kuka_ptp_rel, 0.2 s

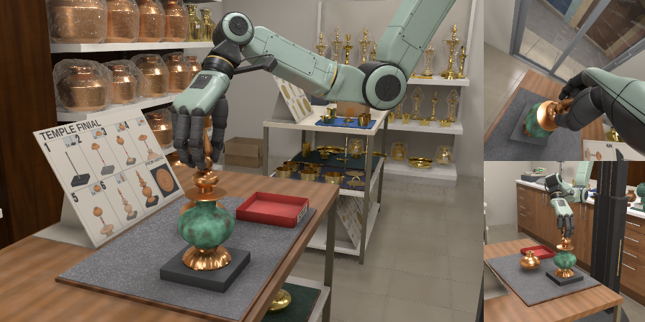R joints -28 21 94 26 -88 -41, 540 364 254, 0 0 -100, 26 97 0, 34, tips 20 29 149, 31 83 150, 9 82 150, -13 49 77. Torso joints 824. Camera 204 1152 476, 30 -92 -26, -95 -32 1

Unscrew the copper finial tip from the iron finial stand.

PTP_REL {A1 -2.90, A2 -3.24, A3 4.90, A4 -9.70, A5 4.46, A6 16.29}
GRIP(34.2)
SET_ring({ring_x 0.0, ring_y 0.6, ring_z 1.1})
